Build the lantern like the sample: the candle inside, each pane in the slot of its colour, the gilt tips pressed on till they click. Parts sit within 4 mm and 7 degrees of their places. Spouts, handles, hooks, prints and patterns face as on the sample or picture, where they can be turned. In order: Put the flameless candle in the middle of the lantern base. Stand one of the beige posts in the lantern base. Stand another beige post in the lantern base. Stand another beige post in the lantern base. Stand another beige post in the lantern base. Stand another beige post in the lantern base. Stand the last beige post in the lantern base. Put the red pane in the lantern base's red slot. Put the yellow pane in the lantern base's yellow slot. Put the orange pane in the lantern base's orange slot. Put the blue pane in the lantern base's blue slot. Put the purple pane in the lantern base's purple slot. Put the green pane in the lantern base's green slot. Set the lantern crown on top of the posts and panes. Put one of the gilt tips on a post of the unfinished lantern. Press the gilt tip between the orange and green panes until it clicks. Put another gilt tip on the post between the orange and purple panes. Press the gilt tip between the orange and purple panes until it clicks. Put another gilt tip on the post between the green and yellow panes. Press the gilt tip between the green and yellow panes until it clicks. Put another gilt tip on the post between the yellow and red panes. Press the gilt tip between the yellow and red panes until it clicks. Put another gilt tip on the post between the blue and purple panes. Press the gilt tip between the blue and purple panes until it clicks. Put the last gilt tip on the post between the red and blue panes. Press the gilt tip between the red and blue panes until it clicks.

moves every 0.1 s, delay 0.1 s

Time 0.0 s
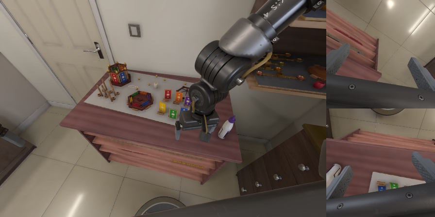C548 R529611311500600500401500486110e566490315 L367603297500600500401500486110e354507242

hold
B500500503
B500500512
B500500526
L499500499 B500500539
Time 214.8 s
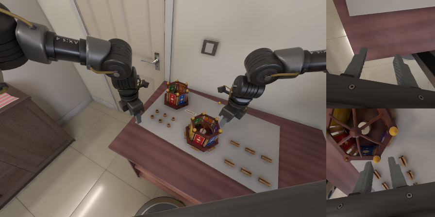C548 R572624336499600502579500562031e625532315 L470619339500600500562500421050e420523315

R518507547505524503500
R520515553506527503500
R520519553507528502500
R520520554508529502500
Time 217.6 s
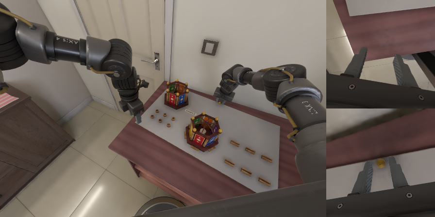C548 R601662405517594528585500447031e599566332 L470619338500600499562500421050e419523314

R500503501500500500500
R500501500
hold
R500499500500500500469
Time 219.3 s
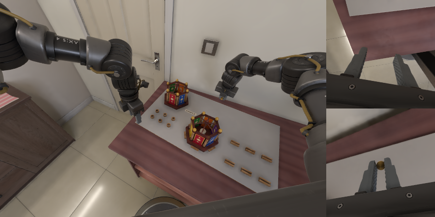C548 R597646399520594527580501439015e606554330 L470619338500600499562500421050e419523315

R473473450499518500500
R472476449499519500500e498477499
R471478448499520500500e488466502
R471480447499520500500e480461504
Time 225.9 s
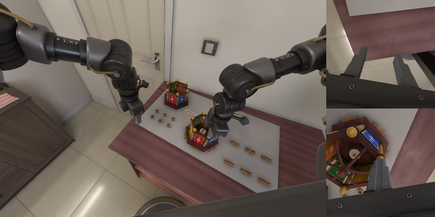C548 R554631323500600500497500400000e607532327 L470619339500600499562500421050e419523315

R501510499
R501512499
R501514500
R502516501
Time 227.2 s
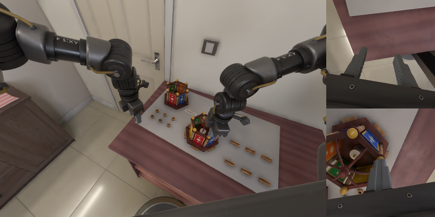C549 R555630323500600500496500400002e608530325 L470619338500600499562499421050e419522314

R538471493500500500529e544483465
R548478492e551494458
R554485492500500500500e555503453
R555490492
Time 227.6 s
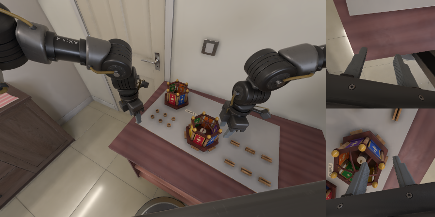C548 R568618321500600500496500400045e623524314 L470619339500600500562500421050e420523315

R550494492
R544494493
R536495494
R529496496
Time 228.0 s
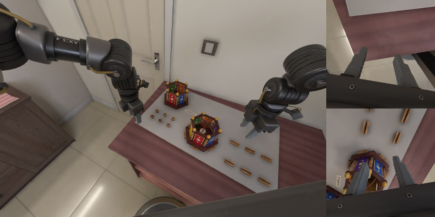C548 R587615318499600500496500400045e641530295 L470619339500600499562500421050e419523315

R520498498
R513499499
R506499499
hold
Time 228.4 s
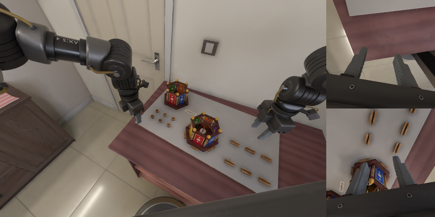C548 R596614317499600500496500400045e647534287 L470619339500600499562500421050e419523315

hold
hold
hold
hold
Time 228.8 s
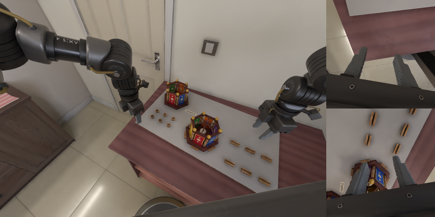C548 R597614316500600500496500400045e648534286 L470619339500600499562500421050e419523315

hold
hold
hold
hold
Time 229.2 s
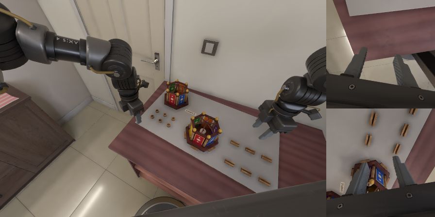C548 R597614316500600500496500400045e647534286 L470619339500600499562500421050e419523315

hold
hold
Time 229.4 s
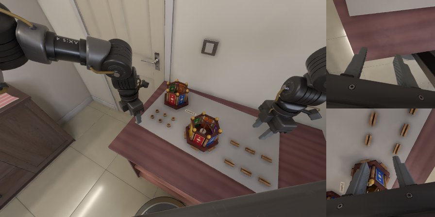C548 R597614316500600500496500400045e648534286 L470619339500600499562500421050e419523315

hold
hold
hold
hold
hold
R500500500
done
